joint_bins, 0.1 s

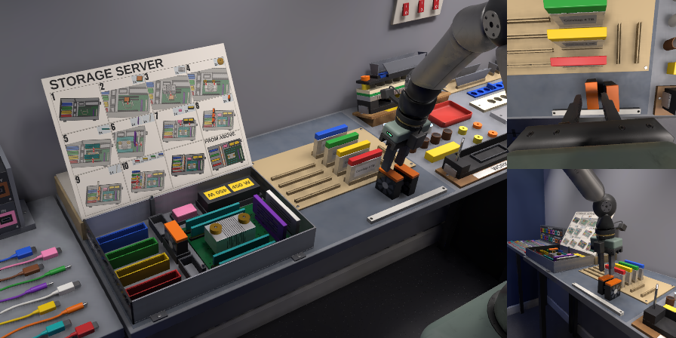R joints -8 27 -27 115 26 36 -39, 514 -107 83, 14 1 -99, 5 -100 -1, 36. Torso joints 533. Camera -227 790 825, 68 -46 -57, -53 -85 4

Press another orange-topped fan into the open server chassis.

129 128 129 127 128 129 127 77 128
